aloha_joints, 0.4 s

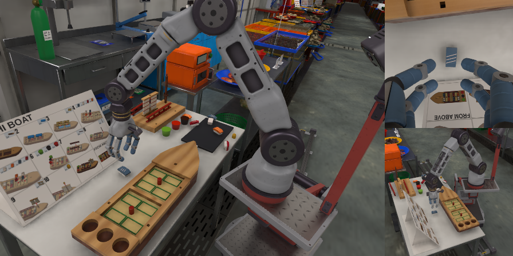R joints 54 31 109 1 40 -68, 593 -422 920, 0 1 -100, 97 24 1, 37, tips 18 -27 146, 18 26 146, -18 26 146, -18 -27 147. Torso joints 413. Base. Camera 956 265 1507, -62 -59 -52, -73 68 10
[0.936, 0.546, 1.901, 0.012, 0.697, -1.186, 0.29, 0.018, -0.027, 0.146, 0.018, 0.026, 0.146, -0.018, 0.026, 0.146, -0.018, -0.027, 0.147, 0.413, 0.000, 0.000, 0.000]

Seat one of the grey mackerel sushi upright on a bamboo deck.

[0.934, 0.573, 1.902, 0.009, 0.672, -1.117, 0.30, 0.018, -0.026, 0.146, 0.018, 0.027, 0.146, -0.018, 0.027, 0.146, -0.018, -0.026, 0.146, 0.413, 0.000, 0.000, 0.000]
